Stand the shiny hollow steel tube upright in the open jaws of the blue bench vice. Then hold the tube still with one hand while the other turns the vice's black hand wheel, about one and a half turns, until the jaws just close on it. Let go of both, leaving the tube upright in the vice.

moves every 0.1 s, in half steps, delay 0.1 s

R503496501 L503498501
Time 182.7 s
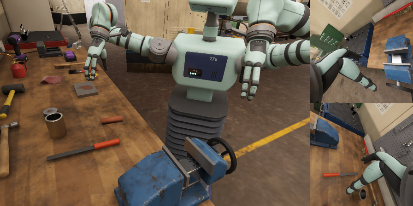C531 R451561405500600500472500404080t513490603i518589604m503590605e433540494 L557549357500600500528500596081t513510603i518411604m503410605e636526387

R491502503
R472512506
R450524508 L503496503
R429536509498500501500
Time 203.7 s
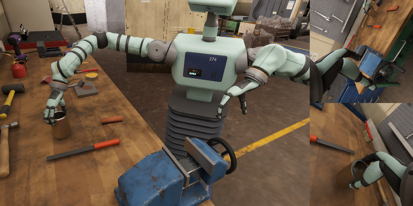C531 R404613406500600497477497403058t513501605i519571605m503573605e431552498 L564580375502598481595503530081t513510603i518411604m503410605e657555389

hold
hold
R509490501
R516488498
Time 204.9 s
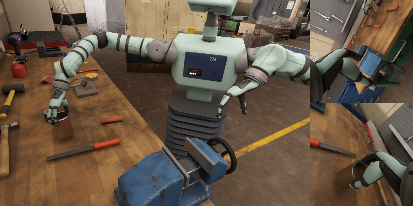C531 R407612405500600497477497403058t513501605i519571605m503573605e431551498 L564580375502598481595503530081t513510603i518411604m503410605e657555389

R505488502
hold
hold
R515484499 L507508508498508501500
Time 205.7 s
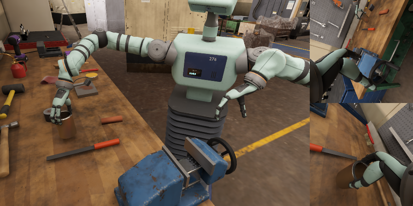C531 R413609402499600498477497403058t513501605i519571606m503573605e431550497 L565585378501598479599502517081t513510603i518411604m503410605e659558390

R572456470500496500500 L511524517497526497500
R580452467500492500500 L510522516497526497500
R583448466500490500500 L510522516497528497500
R585448465500490500500 L508520516497526497500
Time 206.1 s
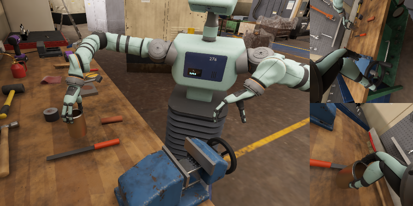C531 R429602395499600498481498402058t513501605i519571605m503573605e431551494 L566591381499597476600500496081t513510603i518411604m503410605e661563391

R586448462500490500500 L508520516497526497500
R586450462500488500500 L509518514495526498500
R587450464497486499500 L509518514495526498500
R587450464497486499500 L509518514497526497500
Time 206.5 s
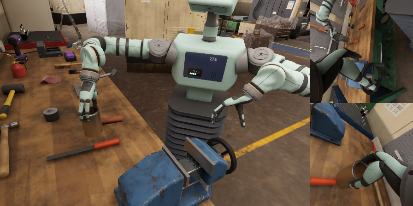C531 R447592386499600498489498401058t513501605i519571605m503573605e430555483 L567596384496596473597497476081t513510603i518411604m503410605e662567392

R587448464500486500500 L509520514497526497500
R584448463500486500500 L509520514497526497500
R584452463500488500500 L507518514497526497500
R587454464500488500500 L507518512495526498500
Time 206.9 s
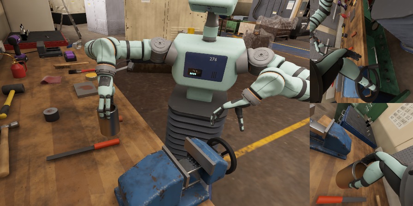C531 R466583377500600498500498400058t513501605i519571605m503573605e432557468 L568601386493596472590494457081t513510603i518411604m503410605e663571393

R589456464498486501500 L507520512495526498500
R591464463497486499500 L507522512497526497500
R591468463499486498500 L508522510497526497500
R590472461500488500500 L505522509497526497500
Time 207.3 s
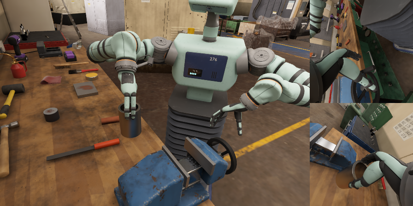C531 R486576368500600498510498401058t513501605i519571605m503573605e439556451 L569606388489595470579490440081t513510603i518411604m503410605e662574393

R590478461498488501500 L505522507495528498500
R593482462498488501500 L505524507495528498500
R591486463499490498500 L504528505497526497500e487528500
R585492465499492498500 L502530506497526497500
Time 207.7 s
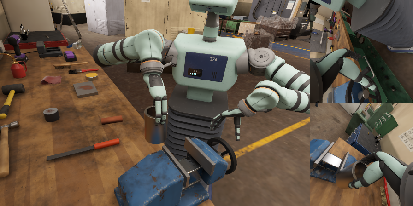C531 R506574359500600498519498402058t513501605i519571605m503573605e451554435 L570613389484594470564487424081t513510603i518411604m503410605e661578393

R578496468498494501500 L501530502495524498500
R565498474498496501500 L500534500495520498500
R552498479 L499538498497516497500
R536494487 L499532496497510499500
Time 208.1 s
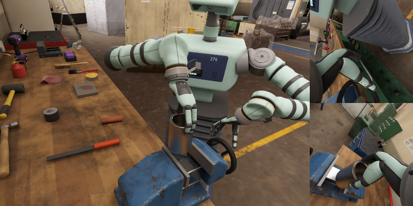C531 R523575351500600498523498403058t513501605i519571605m503573605e464553424 L570621388481594471550484415081t513510603i518411604m503410605e658584393

R523494494 L499522496
R510492498 L498510501
Rt503543492m502482497
R498490505
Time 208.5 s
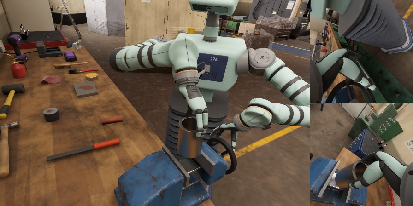C531 R527575349500600498523498403058t513501605i519571605m503573605e469553421 L570626387480594471547483413081t513510603i518411604m503410605e657587394

hold
hold
hold
R498490505 L499496504
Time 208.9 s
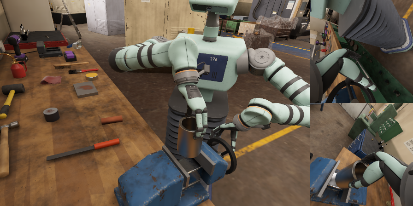C531 R527575349500600498523498403058t513501605i519571606m504573606e469553421 L570626387480594471547483414081t513510603i518411604m503410605e657587394

R495492504 L500494506
hold
R498490505 L499494504
hold
